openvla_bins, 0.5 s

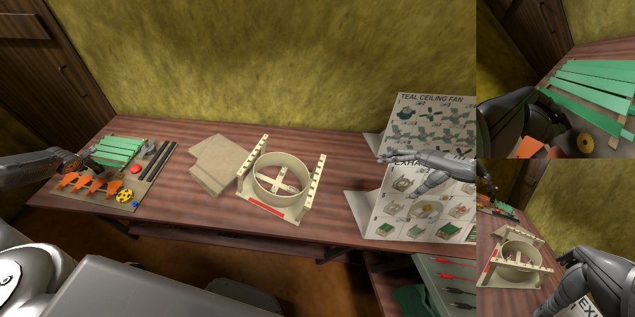R 389 45 406, -25 50 83, -45 -82 35, 81, tips 13 -10 103, 18 89 104, 3 90 105, -11 90 102, -24 88 86. L -603 40 715, 14 49 86, 80 45 -39, 8, tips 12 -28 104, 20 -48 105, 5 -49 105, -8 -34 51, -18 -34 46. Base. Head 14 49. Camera 1419, 0 -66 -75

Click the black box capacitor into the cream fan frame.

128 128 128 128 128 128 255 128 128 128 128 128 128 128 128 128 128 128 128 128 128 128 204 113 99 131 149 153 0 128 128 128 128 128 128 128 128 128 128 128 127 128 127 127 128 128 128 128 128
